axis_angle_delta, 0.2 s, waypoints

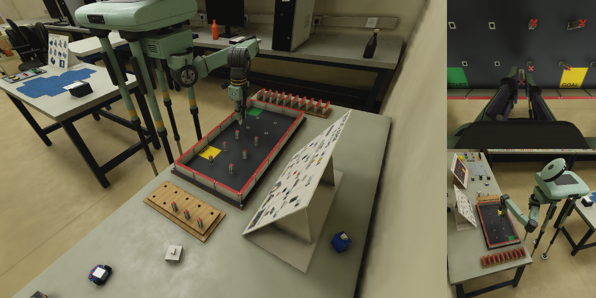R 557 -27 883, 0 -1 -100, 0 -100 1, 11. Base. Camera 1001 -729 1382, -48 60 -64, 82 57 -7

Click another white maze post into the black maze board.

position: 0.3 6.0 -1.3; rotation: 0.92 0.39 0.00 0.3; gripper: 0.0
